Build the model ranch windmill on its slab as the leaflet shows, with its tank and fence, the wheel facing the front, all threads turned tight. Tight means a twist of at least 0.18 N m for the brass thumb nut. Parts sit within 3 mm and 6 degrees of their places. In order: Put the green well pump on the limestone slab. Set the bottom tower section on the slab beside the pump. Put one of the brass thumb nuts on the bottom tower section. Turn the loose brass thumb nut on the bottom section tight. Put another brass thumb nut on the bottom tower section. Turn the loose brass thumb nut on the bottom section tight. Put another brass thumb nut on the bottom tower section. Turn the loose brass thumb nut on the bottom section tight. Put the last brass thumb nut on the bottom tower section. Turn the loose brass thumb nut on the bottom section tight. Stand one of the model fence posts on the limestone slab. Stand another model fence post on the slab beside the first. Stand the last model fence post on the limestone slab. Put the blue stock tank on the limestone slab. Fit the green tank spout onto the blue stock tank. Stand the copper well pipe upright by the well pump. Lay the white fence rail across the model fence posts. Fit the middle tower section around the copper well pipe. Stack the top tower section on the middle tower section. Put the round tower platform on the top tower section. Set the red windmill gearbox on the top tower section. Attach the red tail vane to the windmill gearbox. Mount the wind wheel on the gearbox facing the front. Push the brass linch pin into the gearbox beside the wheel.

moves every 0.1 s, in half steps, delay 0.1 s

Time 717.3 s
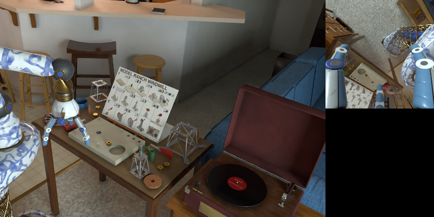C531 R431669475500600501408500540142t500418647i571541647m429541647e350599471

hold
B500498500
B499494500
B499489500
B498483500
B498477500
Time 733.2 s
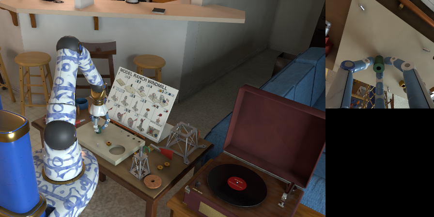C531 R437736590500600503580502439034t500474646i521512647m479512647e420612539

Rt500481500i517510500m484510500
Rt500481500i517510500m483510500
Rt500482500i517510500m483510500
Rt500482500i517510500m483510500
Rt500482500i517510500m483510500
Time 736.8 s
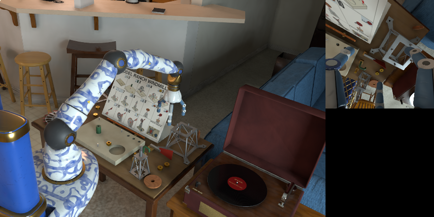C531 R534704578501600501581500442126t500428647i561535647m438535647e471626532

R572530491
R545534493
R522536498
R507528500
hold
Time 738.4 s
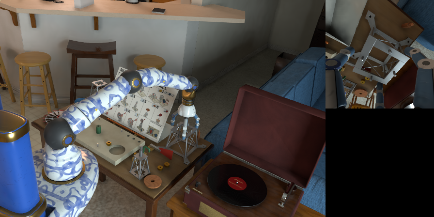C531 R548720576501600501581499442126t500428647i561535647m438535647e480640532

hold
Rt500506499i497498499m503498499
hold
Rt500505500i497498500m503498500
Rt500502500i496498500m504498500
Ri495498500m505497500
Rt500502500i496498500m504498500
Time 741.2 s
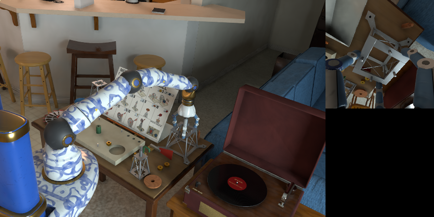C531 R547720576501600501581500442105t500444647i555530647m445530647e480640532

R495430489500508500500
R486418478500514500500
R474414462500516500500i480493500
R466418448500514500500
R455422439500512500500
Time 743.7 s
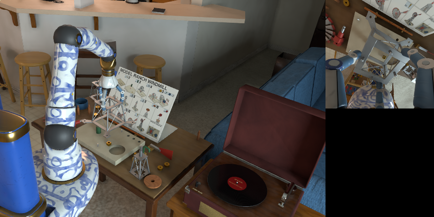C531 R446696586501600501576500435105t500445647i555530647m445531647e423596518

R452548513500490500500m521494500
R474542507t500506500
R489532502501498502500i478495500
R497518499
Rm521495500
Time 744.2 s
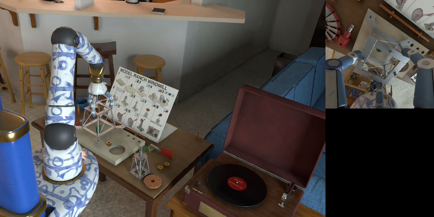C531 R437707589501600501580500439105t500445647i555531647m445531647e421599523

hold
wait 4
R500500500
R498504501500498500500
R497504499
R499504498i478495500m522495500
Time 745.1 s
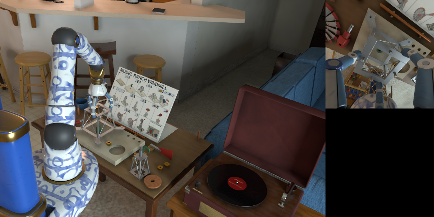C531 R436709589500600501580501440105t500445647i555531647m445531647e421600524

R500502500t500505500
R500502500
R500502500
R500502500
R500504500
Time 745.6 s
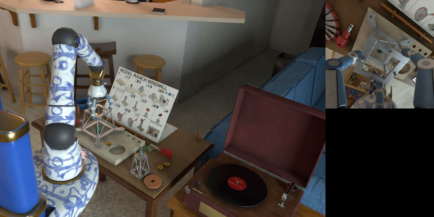C531 R436710589500600501580501440105t500445647i555531647m445531647e421600525

R500504500
R502506499m522496500
R502506499
R500506500
R499506498i478496500
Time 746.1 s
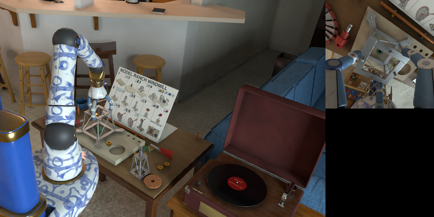C531 R436712589500600501580501440105t500445647i555531647m445531647e421601526

R499508498
R500508500
R500504500
Rt500504500
hold
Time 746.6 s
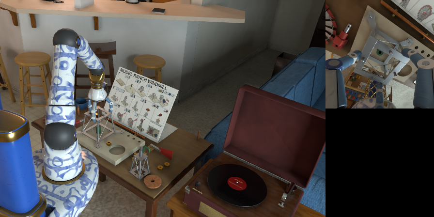C531 R436714589501600502580501440106t500445647i555532647m445532647e421602527

hold
R500500500t500502500i489497501m511497501
Rt500501500i500500501m500500501
Rt500499500i501501500m499501500
Rt500498500i501501500m499501500
Rt500497500i501501500m499501500
Rt500497500i502501500m498501500
Rt500490500i506504500m494504500
Rt500489500i505503500m495503500
Ri502501500m498502500
Rt500495500m501500500
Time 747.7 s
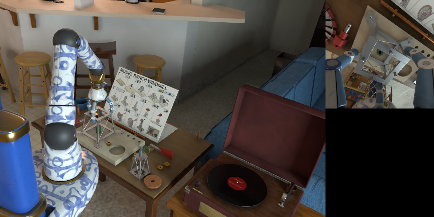C531 R436714589500600501580501440124t500433647i562536647m438536647e421602527

hold
hold
R500492500
R500478500
R502468499
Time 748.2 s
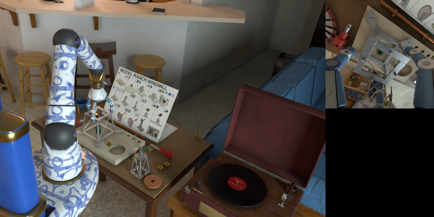C531 R436713589500600501580501440125t500430647i561535647m439535647e421601526

R500470500
R500480500
R500492500
hold
hold
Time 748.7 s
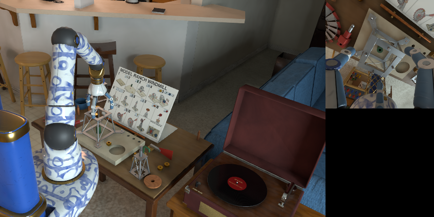C531 R436708589500600502580501440125t500430647i561535647m439535647e421599523

R514482489500494500500t500506499i496498499m503498499
R533464477500486500500t500511499i491495499m508495499
R553454465500478500500t500511500i490495500m509495500
R569456455500472500500t500508500i489494500m510494500
R580464451499468498500i489494500m511494500
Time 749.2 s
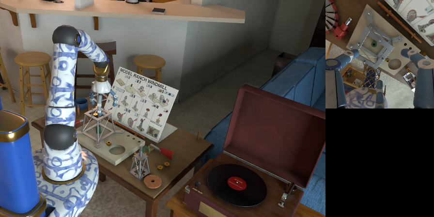C531 R447699582500600502588501453103t500441647i551530647m448530647e425594515

R586474449499466498500t500503500i490494500m510494500
R590486451500466500500t500505500i490494500m510494500
R592496450498464501500t500507500i490494500m510494500
R591504453497464499500t500508500i490494500m510494500
R590510456499464498500t500508500i490494500m510494500
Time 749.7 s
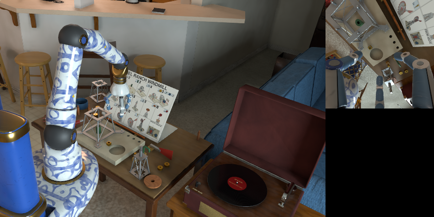C531 R471696568500600502599500484074t500450647i536521647m463521647e434592508

R589514457499464498500t500510500i490494500m511494500
R589518457499464498500t500512500i490494500m511494500
R583522460500464500500t500512500i496498500m505498500
R582524461500464500500t500512500i496498500m505497500
R581526459501464497500t500501499m502498499
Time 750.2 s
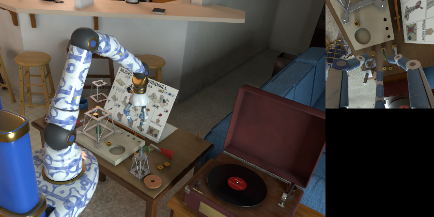C531 R494701556500600501598500518046t500466647i526515647m474515647e444595509

R578528459501462497500t500504498i491495497m509494497
R576528460499462498500t500504500i499499500m501499500
R572532457499464498500t500503501
R570536454500464500500t500502501
R566540450500464500500t500501500i498499500m502500500
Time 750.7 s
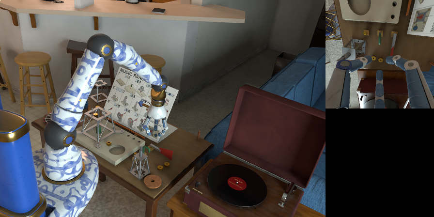C531 R514710544500600501586500551039t500470647i523513646m477513646e458600510

R558552445501466497500t500506498i491495497m508496497
R544564442501470497500t500501500i499500500m501500500
R523574450500478500500t500501501i503502501m497501501
R502582466500488500500t500499501
R486578485
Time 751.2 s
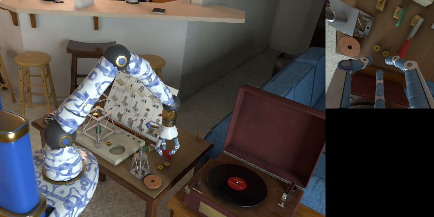C531 R523728531500600501572500570036t500473647i522513646m478513646e471608508

R479566497501502497500
R482552502
R489538502500502500500
R497520502500502500500
hold
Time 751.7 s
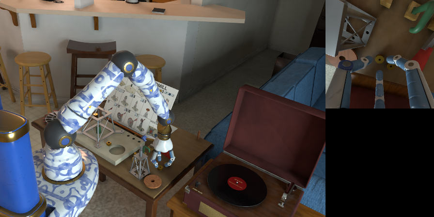C531 R520741531500600501573499568038t500473647i523513647m477513647e476613512

hold
hold
hold
R500504500500488500500
R501510497500478500500
R501514497499472498500
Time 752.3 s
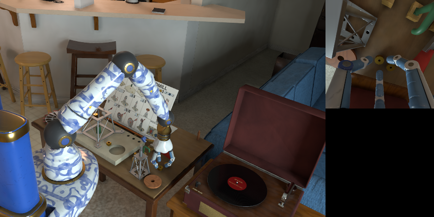C531 R520742531501600501567499574038t500473647i523514647m477513647e477614511

R499516498499474498500
R498520501500482500500
R500522500500490500500
R500514500
hold
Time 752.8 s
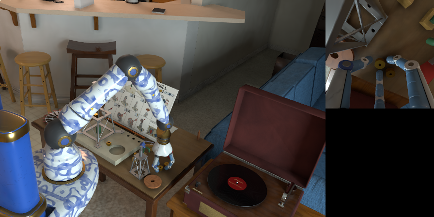C531 R520747531501600500556499583038t500473647i523514647m477513647e479617512

R500500500
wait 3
Rt500505500i495497500m505498500
hold
Rt500505500m505497500
Rt500505500i495497500m505497500
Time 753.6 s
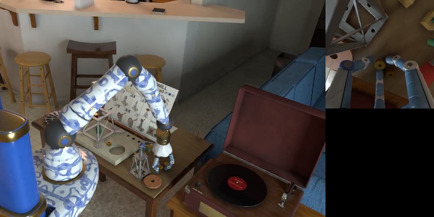C531 R520747531501600500556499583030t500477647i520511647m480512647e479617512

Rt500505500i495497500m505497500
Rt500505500i495497500m505497500
Rt500501499i498499499m501499499
Rt500504498i494496497m506496497
Rt500508496i488493494m511494494
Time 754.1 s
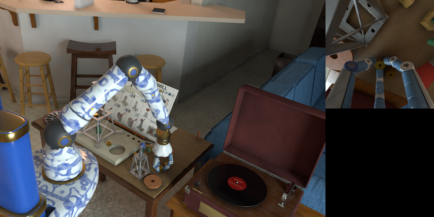C531 R520747531501600500556499583022t500481647i517510647m484509647e479617512

Rt500511495i485492492m515492492
Ri486492492
hold
hold
R500476504500498500500m514494493
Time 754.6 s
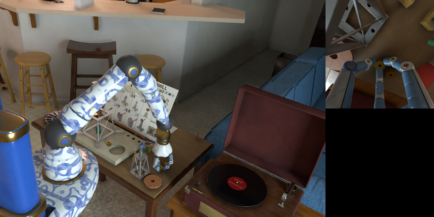C531 R520747531501600500556499583020t500482646i515509647m485508646e479617512

R501454509500496500500
R495440519500492500500
R488436533500486500500
R466436544500478500500
R443440549500474500500
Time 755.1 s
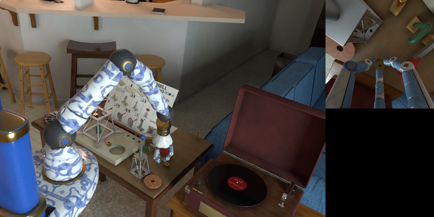C531 R518733536502600501549499587020t500482646i515509647m485508646e470608510

R425450549500472500500
R412460545499472503500
R407470539499474503500
R402476535500474500500
R400480529500474500500
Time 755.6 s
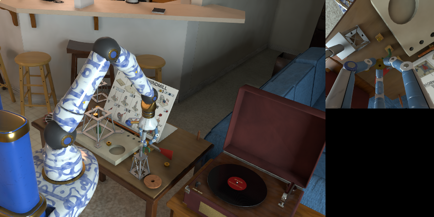C531 R496722549502600501525499597020t500482646i515509647m485508646e455599510

R397484524499474503500
R396490522499474503500
R397496519498474501500
R395504516498474501500
R395512513501476502500
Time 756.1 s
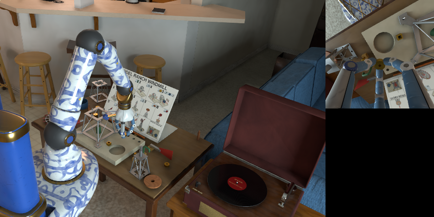C531 R468720555502600501500499600020t500482646i515509646m485508646e443594510

R399524511501476502500
R406534508501478502500
R424544507499482503500
R445546506498486501500
R469544503500490500500
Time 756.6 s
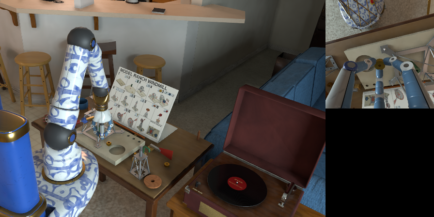C531 R444729559501600501481500598020t500482646i515509646m485508646e437597518

R488536500
R500520500
hold
hold
Ri487491493m515495493
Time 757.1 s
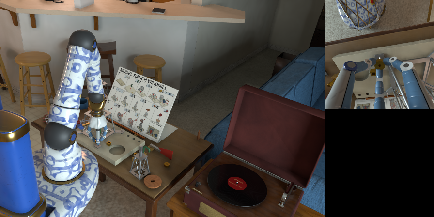C531 R441735559501600501478499597020t500482646i515509646m485508646e437600522

hold
hold
hold
R500502500501500502500
R498504501
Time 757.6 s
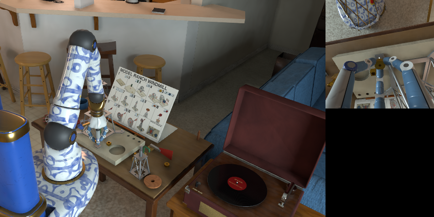C531 R441735559501600501478499597020t500482646i516508647m486509646e437600522

R498506501501500502500
R500506500i485492492m513494493
hold
R500502500
R500504500
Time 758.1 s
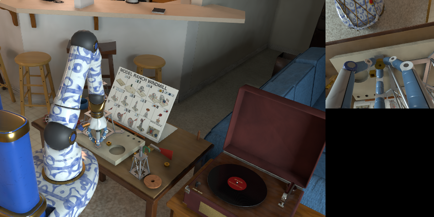C531 R441736559500600502478498597020t500482646i516508647m486509646e438601523

R500504500
R500506500
R500508500
R500508500
R500506500
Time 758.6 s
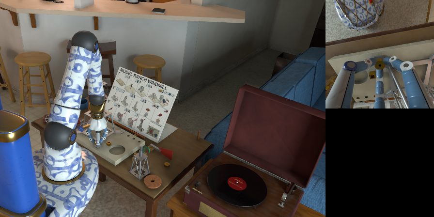C531 R441738559500600502478498597019t500482646i516508647m486509646e438602525

R500504500
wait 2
Rt500505498i492496496m507497497
Rt500499500i499500500m501500500
Ri501500500m499500500
Rt500498500i501501500m499501500
Rt500498500i502501500m499501500
Rt500498500i502501500m498502500
Rt500492500i507504500m492505500
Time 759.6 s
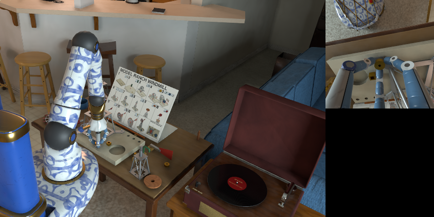C531 R441739559500600502478498597025t500478646i518510647m483510647e438602525

Rt500494500
Rm494503500
Ri502502500
hold
hold
R500498500500492500500
